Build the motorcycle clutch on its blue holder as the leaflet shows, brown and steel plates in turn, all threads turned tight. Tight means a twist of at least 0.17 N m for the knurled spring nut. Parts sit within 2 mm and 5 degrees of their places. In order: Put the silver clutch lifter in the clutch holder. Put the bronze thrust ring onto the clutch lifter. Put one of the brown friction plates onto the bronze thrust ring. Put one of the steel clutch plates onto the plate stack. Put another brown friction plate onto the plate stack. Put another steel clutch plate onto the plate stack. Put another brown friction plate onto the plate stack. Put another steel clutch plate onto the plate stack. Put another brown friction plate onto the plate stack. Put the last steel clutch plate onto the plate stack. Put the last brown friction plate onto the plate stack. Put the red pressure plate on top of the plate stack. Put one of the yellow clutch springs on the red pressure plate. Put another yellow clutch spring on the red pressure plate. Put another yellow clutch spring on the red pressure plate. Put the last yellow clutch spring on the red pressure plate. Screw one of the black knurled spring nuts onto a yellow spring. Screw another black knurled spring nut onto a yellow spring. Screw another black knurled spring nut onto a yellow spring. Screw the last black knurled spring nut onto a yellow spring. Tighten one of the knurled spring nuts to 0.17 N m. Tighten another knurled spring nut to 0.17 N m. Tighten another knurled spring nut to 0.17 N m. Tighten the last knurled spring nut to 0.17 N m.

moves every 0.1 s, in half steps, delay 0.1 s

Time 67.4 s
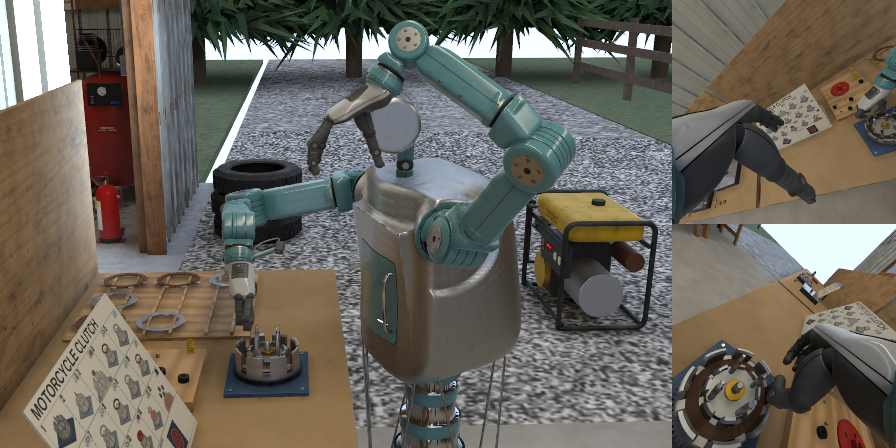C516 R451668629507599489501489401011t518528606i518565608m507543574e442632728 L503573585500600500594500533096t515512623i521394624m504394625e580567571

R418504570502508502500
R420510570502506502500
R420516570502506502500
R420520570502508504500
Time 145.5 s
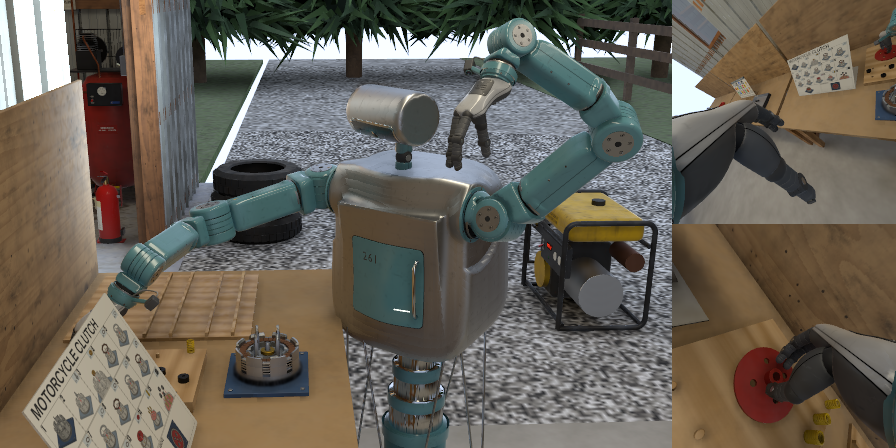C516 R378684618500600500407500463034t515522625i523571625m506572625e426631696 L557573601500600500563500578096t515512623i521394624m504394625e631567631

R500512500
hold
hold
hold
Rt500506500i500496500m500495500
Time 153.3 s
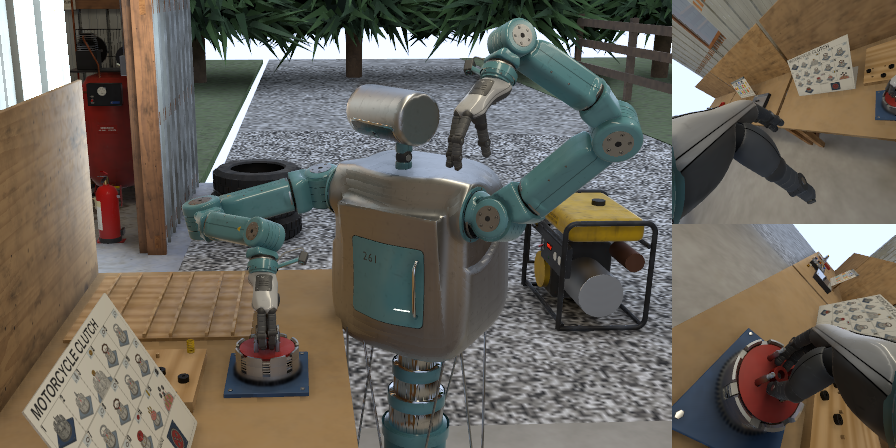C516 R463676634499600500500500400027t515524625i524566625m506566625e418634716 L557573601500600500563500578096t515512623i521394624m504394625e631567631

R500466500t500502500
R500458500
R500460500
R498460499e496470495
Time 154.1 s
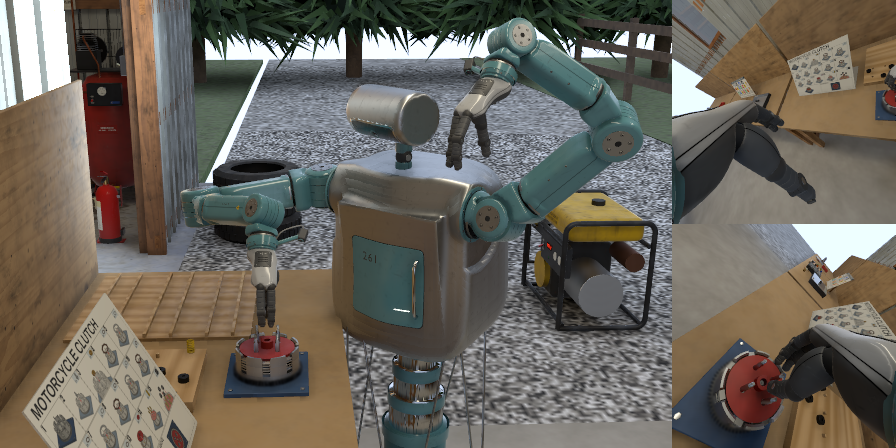C516 R463663634499600500500500400026t515526625i524567625m506567625e418626715 L557573601500600500563500578096t515512623i521394624m504394625e631567631

hold
Ri500501500
Rt500496501i500506502m500496498
Rt500484502i498519503m499484486
Rt500471501i497530501m499479470
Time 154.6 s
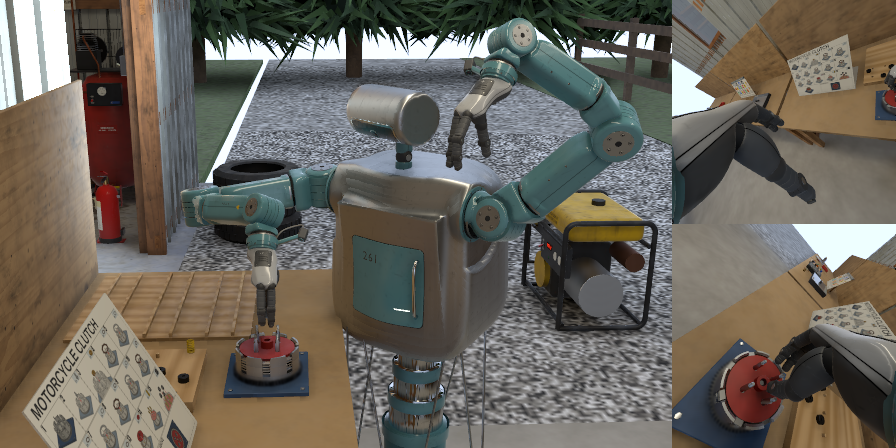C516 R463663634499600500500500400028t515524625i524571627m506565624e418626715 L557573601500600500563500578096t515512623i521394624m504394625e631567631

Rt500468497i494529497m500482459
Rt500476496i494520495m501492466
Ri495509497m501497483
Ri497506498m500499494
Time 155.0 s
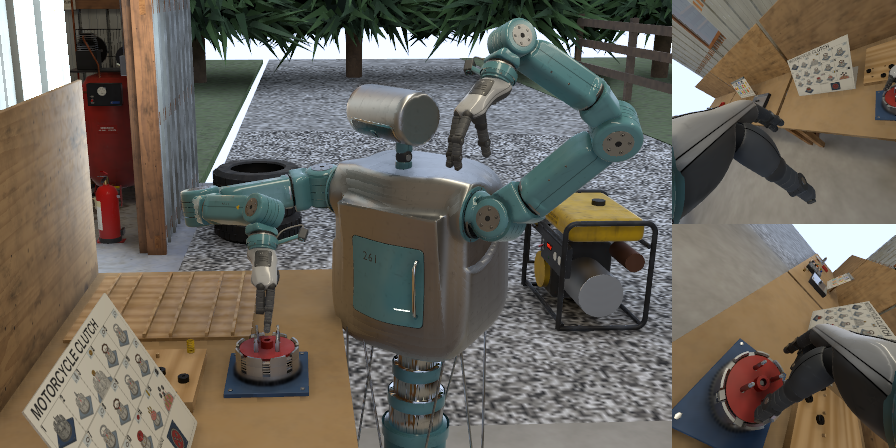C516 R463663634499600500500500400066t515491624i517601626m506543579e418626715 L557573601500600500563500578096t515512623i521394624m504394625e631567631

Rm500500496
R494500501500498500500t500503501i499496501m500501497
R476500508500488500500t501509501i500489501
R454498515500480500500t501511501i500489501
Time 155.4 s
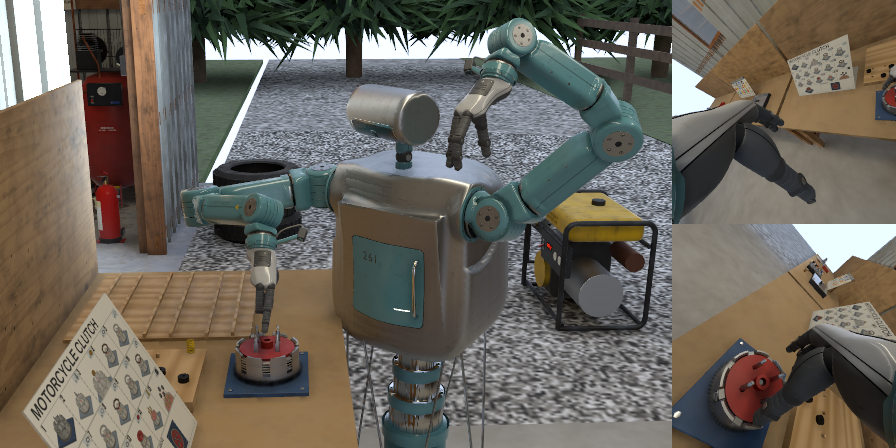C516 R462663634499600500501500400068t515489623i515602625m506543574e417626715 L557573601500600500563500578096t515512623i521394624m504394625e631567631

R441498521500474500500t500512500i500488500
R438498521500472500500t500512500i500488500
R440500523498472499500t500513500i500488500
R440504523500472500500t500514500i500488500
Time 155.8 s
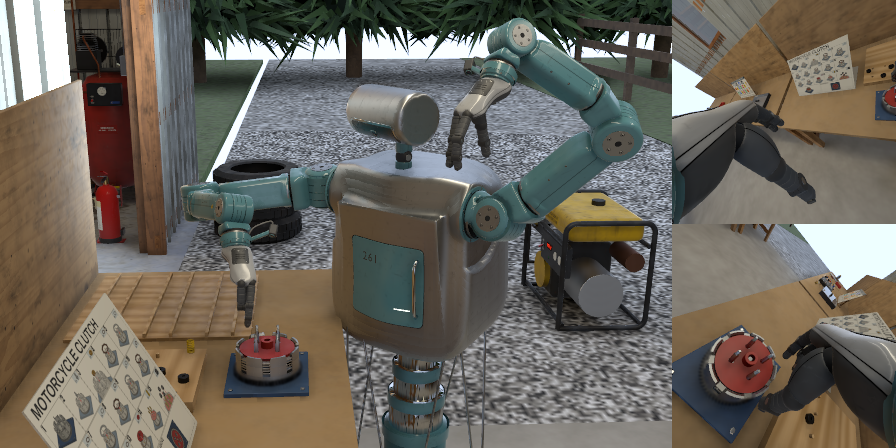C516 R450663639499600500520500402045t515505624i515586625m506544574e415626726 L557573601500600500563500578096t515512623i521394624m504394625e631567631

R438508521500472500500t500512500i500488500
R439510520500472500500t500510500i500488500
R439514520500474500500t500509500i500493500
R441518521500474500500t500509500i500495500
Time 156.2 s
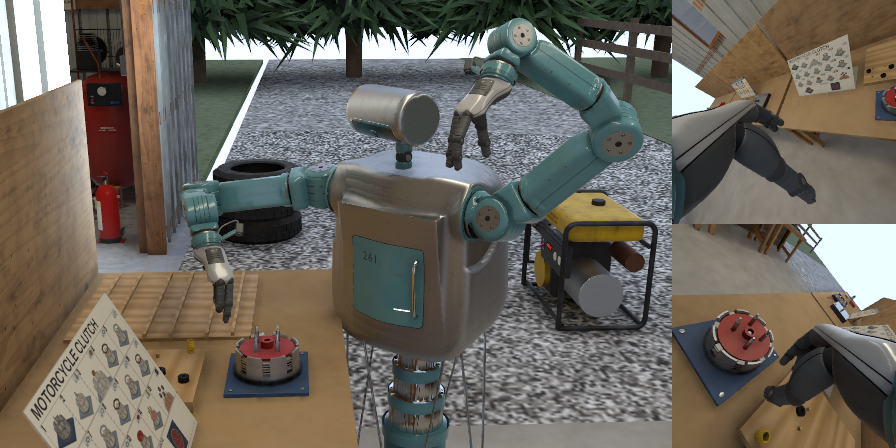C516 R437665643500600500539500408023t515519624i515571625m506544574e415627734 L557573601500600500563500578096t515512623i521394624m504394625e631567631

R441520521500474500500t500499500
R444524520502474501500t500504499i500491498m500500498
R446526520502474501500t500503500i500498500m501500500
R453526517500476500500t500505499i500497499m500500499
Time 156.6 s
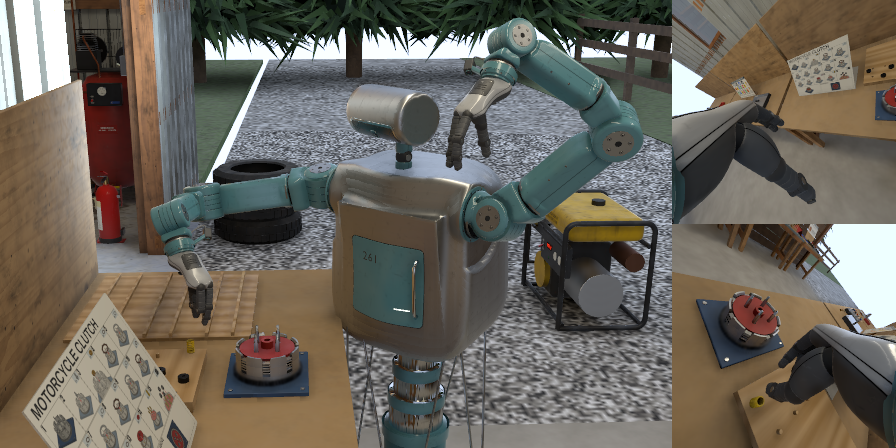C516 R424669648500600500556500417015t515524624i516565625m506544573e415629736 L557573601500600500563500578096t515512623i521394624m504394625e631567631

R470518509500486500500t500500501i500503501m500500501
R489506502t500502500i500498500
Rt501507499i501493499m500500498
Rt500501500i500501500m500500501
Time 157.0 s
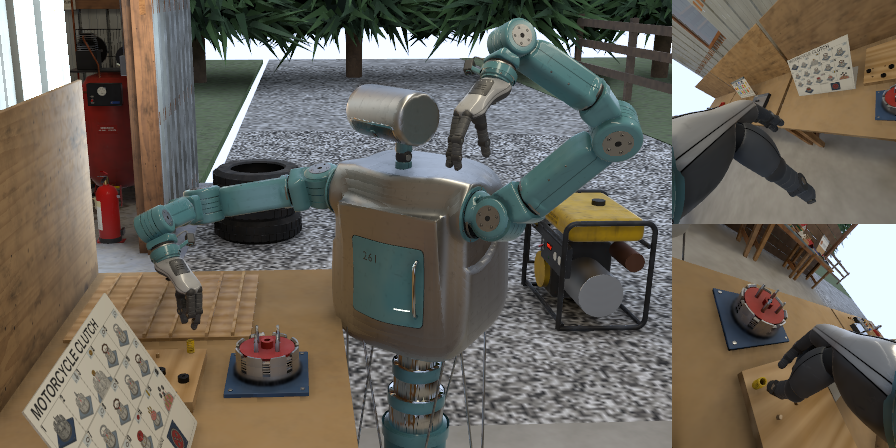C516 R419672649500600500563500422012t515527624i516565625m506543574e415631735 L557573601500600500563500578096t515512623i521394624m504394625e631567631

R499504502m500500501
R499522502i499505501
R499542504e501508506
R501546503
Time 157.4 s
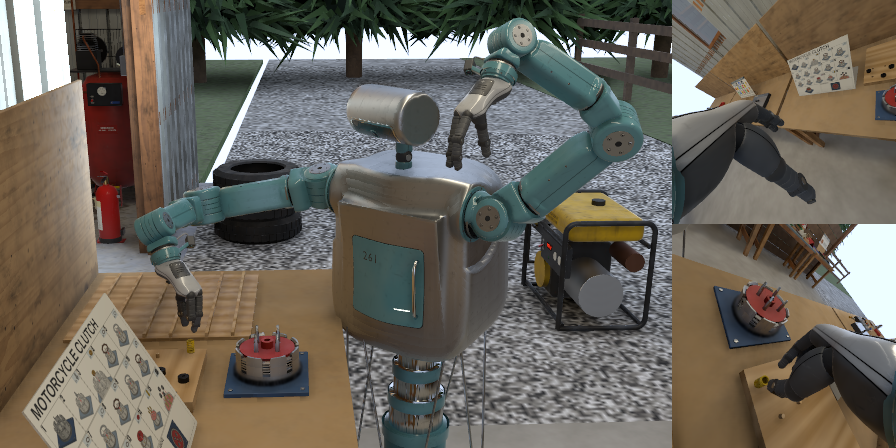C516 R419675650500600500563500422012t516528624i516566625m506543574e415632735 L557573601500600500563500578096t515512623i521394624m504394625e631567631

R499540502
R500532500
R500524500
hold
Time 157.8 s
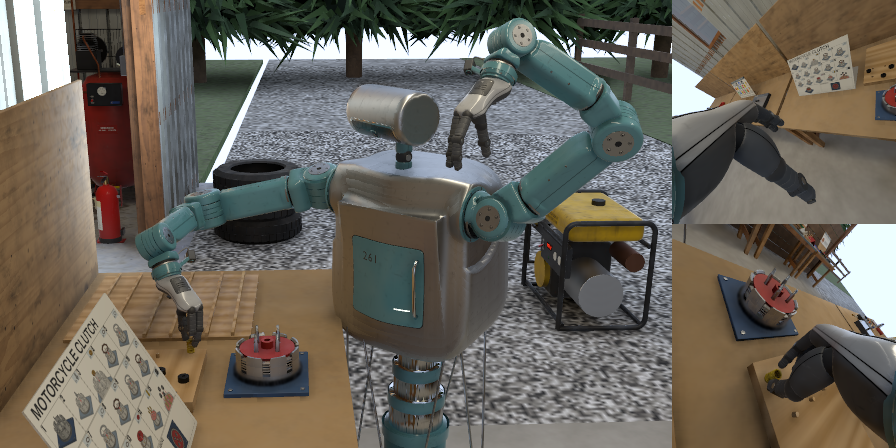C516 R419683650500600500563500422013t515527624i515567626m506543574e416634736 L557573601500600500563500578096t515512623i521394624m504394625e631567631

R500504500
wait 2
Rt500506500i500495500
hold
Ri500494500
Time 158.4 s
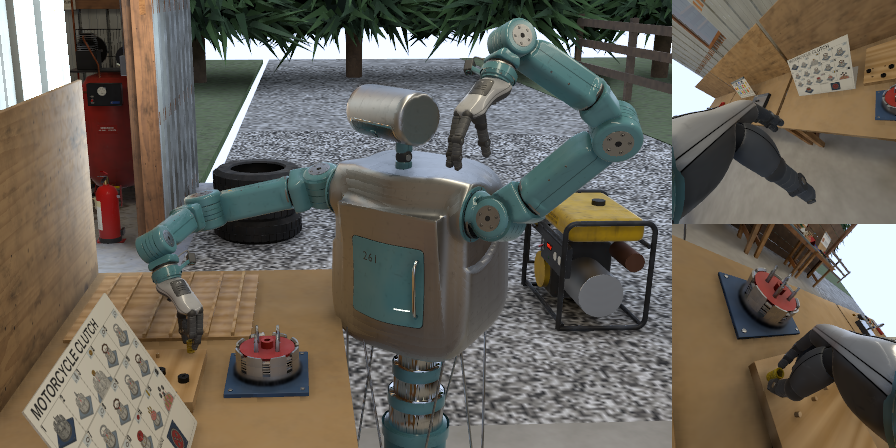C516 R419684650500600500563500422009t516530625i515564626m506543574e416635736 L557573601500600500563500578096t515512623i521394624m504394625e631567631

Rt500505500i501494500
Rt499501499i500498499
Rt500505498i501495498m500500498
Rt501508497i501493497m500500497
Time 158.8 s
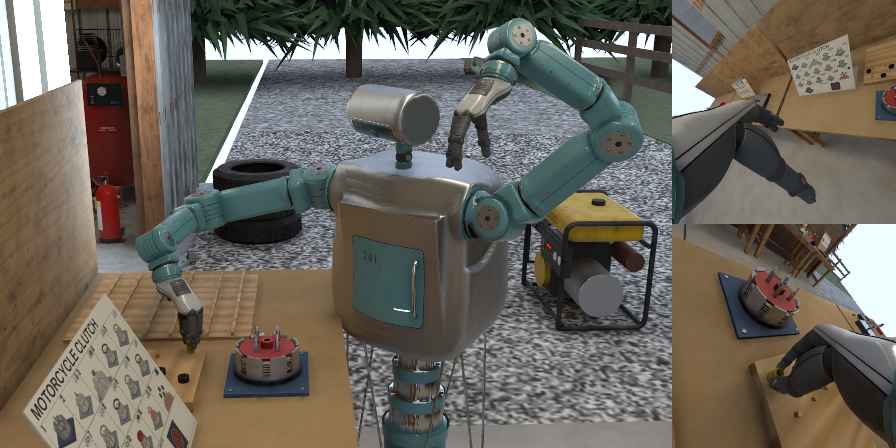C516 R419684650500600500563500422005t515532625i516561626m506543574e416635736 L557573601500600500563500578096t515512623i521394624m504394625e631567631

Rm500500497
Rm500500497
Rm500500497
Rm500500497
Rm500500497
hold
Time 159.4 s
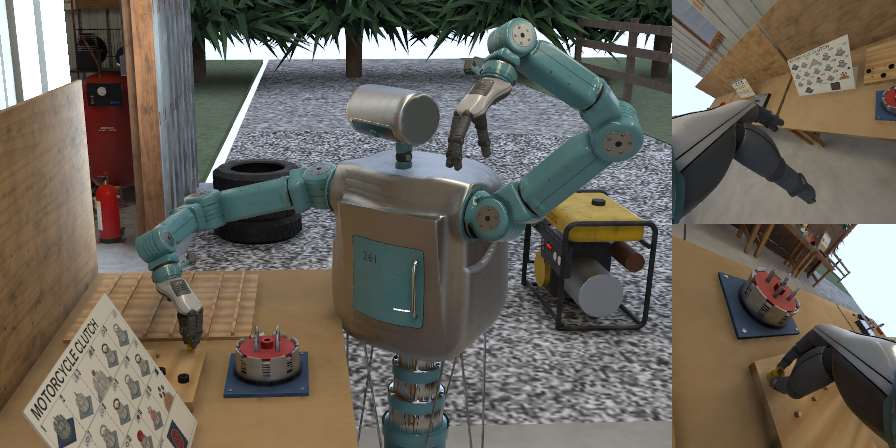C516 R419684650500600500563500422003t515534624i516560625m507544569e416635736 L557573601500600500563500578096t515512623i521394624m504394625e631567631

Rm500500497
R500490500
R500470500m500500497
R501454498
R504448498
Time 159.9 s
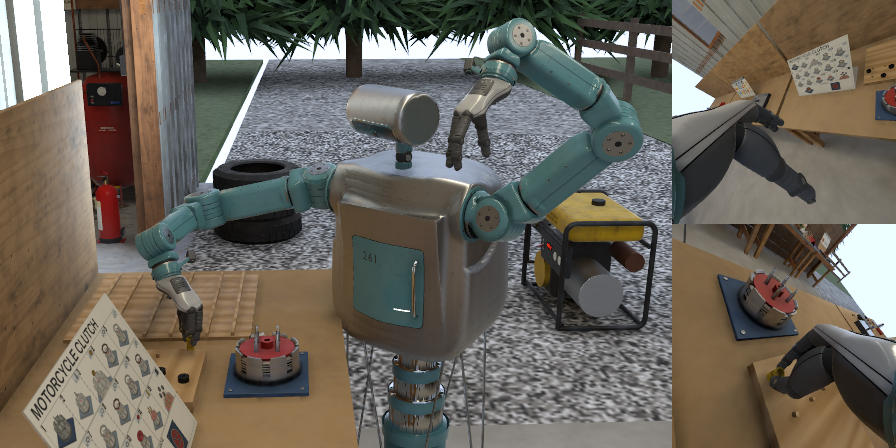C516 R419681650500600500563500422003t515534624i516560625m507544565e416634736 L557573601500600500563500578096t515512623i521394624m504394625e631567631

R515446491t502507498m500501498
R534448481500498500500
R553450470
R569452461e498478463
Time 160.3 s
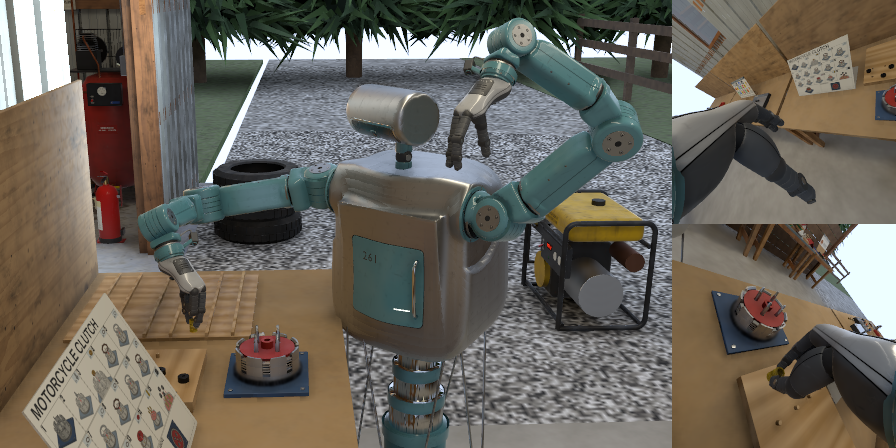C516 R422670648500600500563500422004t516534624i516560625m507545563e415630734 L557573601500600500563500578096t515512623i521394624m504394625e631567631

R581458453500498500500
R588468450
R590482451
R587494452500498500500
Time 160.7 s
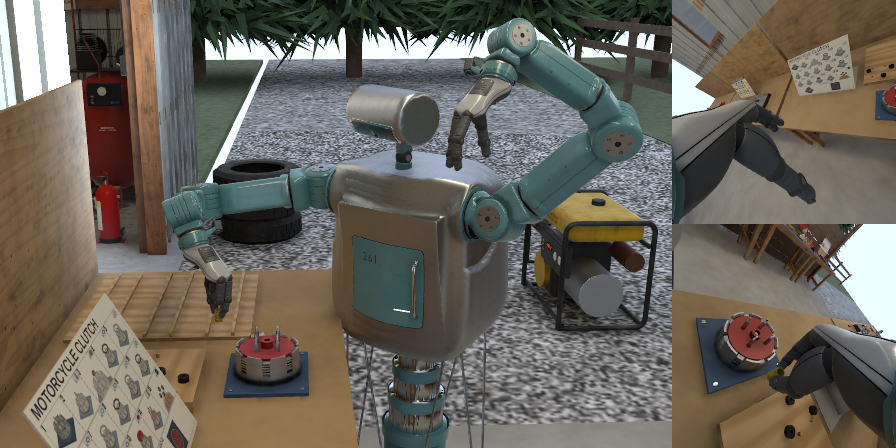C516 R439662639500600500564500423004t516534624i516560625m507545563e415627725 L557573601500600500563500578096t515512623i521394624m504394625e631567631

R576500457
R561500466e511494457
R539500478
hold
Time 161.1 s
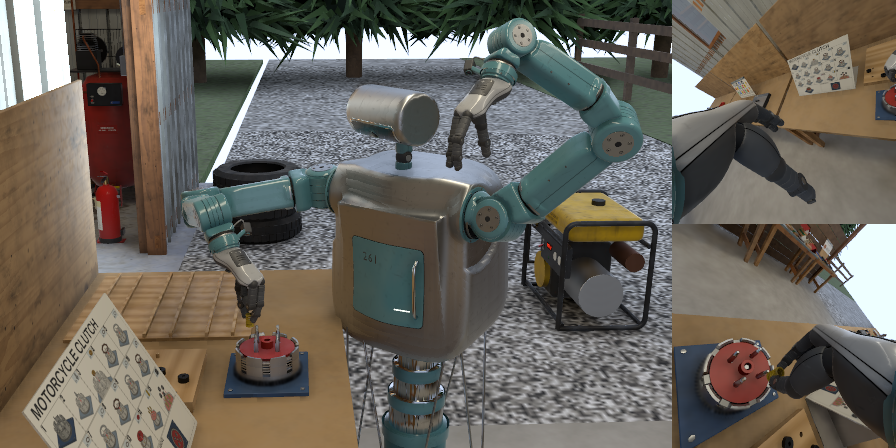C516 R455661630499600500565501424004t516534624i516560625m507545563e418626713 L557573601500600500563500578096t515512623i521394624m504394625e631567631

R504502498
hold
R500500500
R499506502498498499500
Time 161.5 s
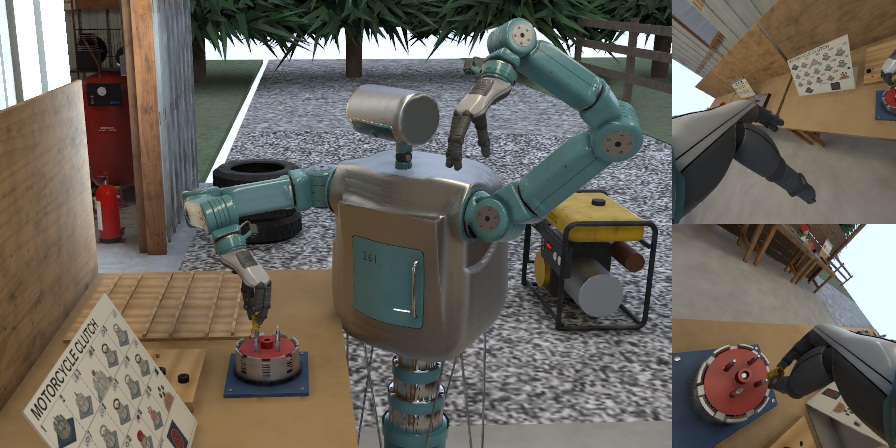C516 R457661628499600500565500424004t516534624i516560625m507545563e418626712 L557573601500600500563500578096t515512623i521394624m504394625e631567631

R497520501497500498500
R497528501
R497528501
R500530500
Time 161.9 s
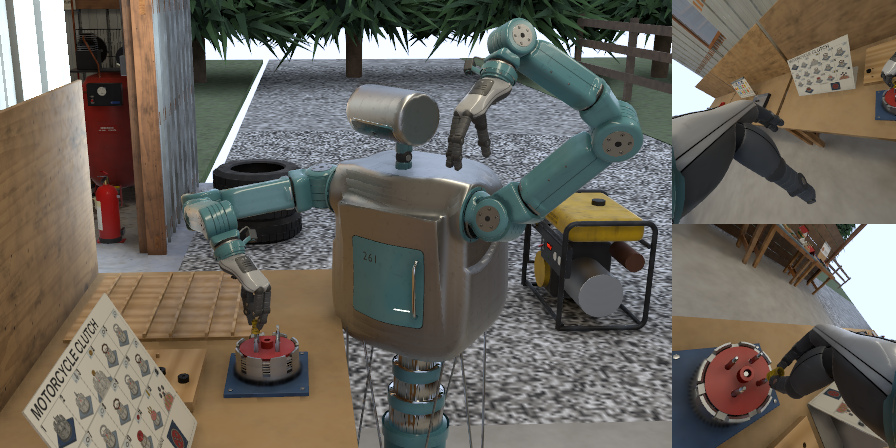C516 R457664628501600499565499424004t516534624i516560625m507545563e418628713 L557573601500600500563500578096t515512623i521394624m504394625e631567631

R500534500
R499534502
R499532502
R500522500
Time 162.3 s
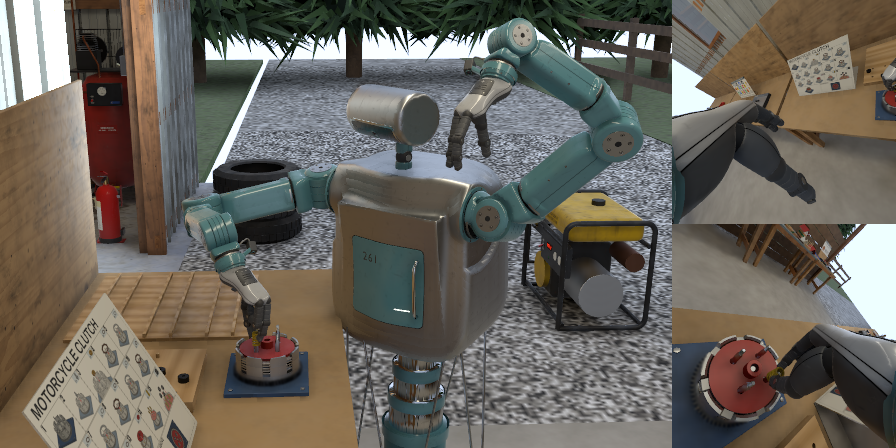C516 R457671629501600499565499424004t516534624i516560625m507545563e419632714 L557573601500600500563500578096t515512623i521394624m504394625e631567631

hold
R500502500
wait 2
Rt500503499i500497499
Rt500499500i500499500
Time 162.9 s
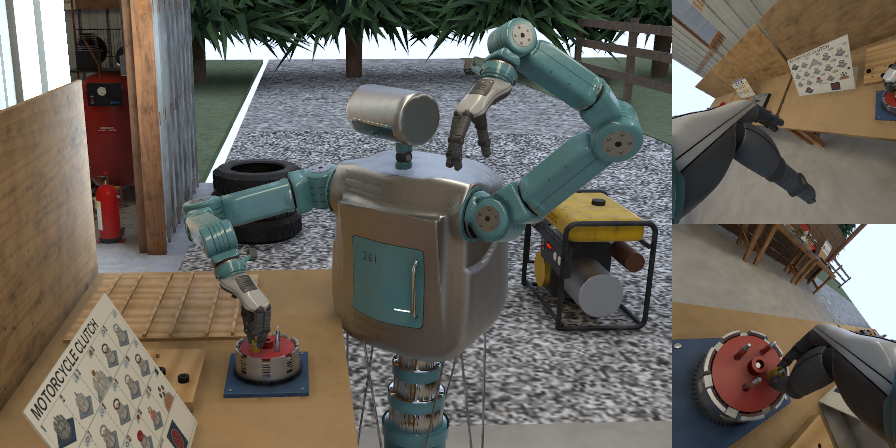C516 R457674629500600499565499424004t516534624i516560625m507545563e419633714 L557573601500600500563500578096t515512623i521394624m504394625e631567631

Ri500501500
Rt500499500i500501500
R501490498i500501500
R501470498
